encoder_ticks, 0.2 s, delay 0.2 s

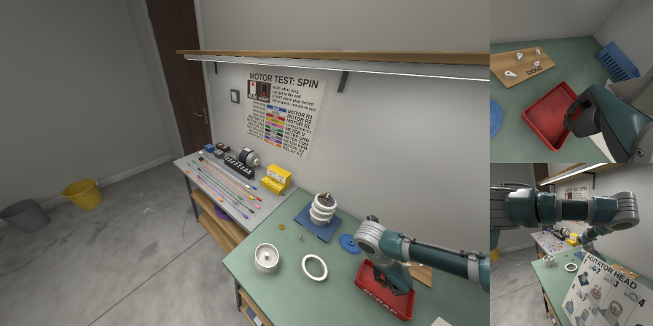R joints 85 74 -121 104 62 -90 158, 361 -462 71, 0 0 -100, -49 -87 0, 2, tips 15 35 124, 16 59 126, 7 44 66, -10 41 58, -22 41 53. Torso joints 769. Base. Head 0 35. Camera 141 -6 708, 82 0 -58, 0 -100 0
3018,2895,670,3233,2756,1026,3844,2,15,35,124,16,59,126,7,44,66,-10,41,58,-22,41,53,769,0,0,2048,2049,2446

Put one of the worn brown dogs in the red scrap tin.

2954,2862,683,3181,2746,1074,3853,0,16,42,122,17,52,123,6,44,66,-10,41,58,-21,41,53,770,0,0,2048,2049,2446
